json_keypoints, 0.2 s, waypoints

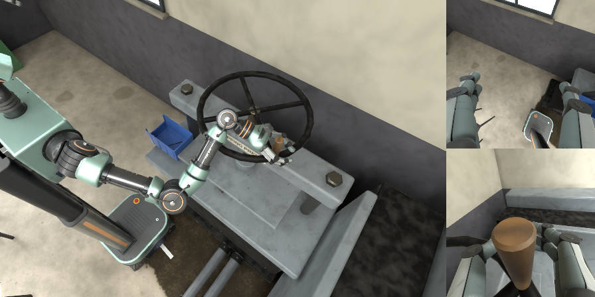R 513 -746 559, 24 -91 -33, -97 -25 -1, 28, tips 0 -23 146, 12 22 147, -12 23 147. L 302 484 742, 57 29 -77, 41 -91 -4, 126, tips 0 75 145, 12 -74 147, -12 -74 147. Camera 65 -825 1247, 41 33 -85, 62 -78 0
{"right": {"points": [483.2, -636.1, 598.5, 535.8, -739.4, 559.3, 489.2, -751.7, 558.8], "thumb": [0.0, -22.7, 145.7], "index": [11.5, 22.4, 146.5], "middle": [-11.5, 23.0, 146.8]}, "left": {"points": [234.3, 449.1, 835.2, 332.1, 417.1, 739.6, 272.2, 550.2, 745.2], "thumb": [0.0, 75.2, 145.4], "index": [11.5, -74.1, 146.5], "middle": [-11.5, -74.1, 146.5]}}

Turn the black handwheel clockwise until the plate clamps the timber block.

{"right": {"points": [465.3, -596.4, 588.4, 501.2, -708.3, 559.5, 470.5, -713.8, 559.7], "thumb": [0.0, -12.1, 143.1], "index": [11.5, 13.6, 145.0], "middle": [-11.5, 12.6, 145.2]}, "left": {"points": [235.3, 449.5, 834.8, 333.1, 417.5, 739.2, 273.1, 550.6, 744.8]}}
